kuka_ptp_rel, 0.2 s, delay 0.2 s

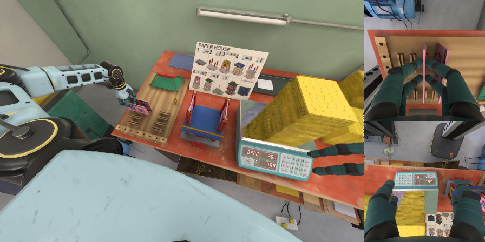R joints 153 82 -122 135 -62 105 132, 302 -281 1196, 0 0 -100, -21 98 0, 112, tips 19 -66 131, 19 66 131, -19 66 131, -19 -66 131. L joints 77 87 -102 96 -93 65 18, 385 487 908, 0 -1 -100, 99 15 0, 1, tips 19 9 131, 19 -9 132, -19 -10 131, -19 8 132. Torso joints 786. Base. Head 25 60. Camera 112 29 1469, 45 21 -87, 43 -91 0

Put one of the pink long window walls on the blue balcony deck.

R: PTP_REL {A1 0.05, A2 0.15, A3 0.02, A4 0.09, A5 -0.01, A6 0.09, A7 0.01}
L: PTP_REL {A1 0.95, A2 1.13, A3 1.03, A4 1.28, A5 0.01, A6 1.97, A7 0.07}
L: GRIP(0.0)
L: SET_thumb({thumb_x 0.0, thumb_y -12.1, thumb_z -7.4})
L: SET_index({index_x 0.0, index_y 17.4, index_z -12.7})
L: SET_middle({middle_x 0.0, middle_y 17.8, middle_z -12.2})
L: SET_ring({ring_x 0.0, ring_y -17.3, ring_z -13.0})
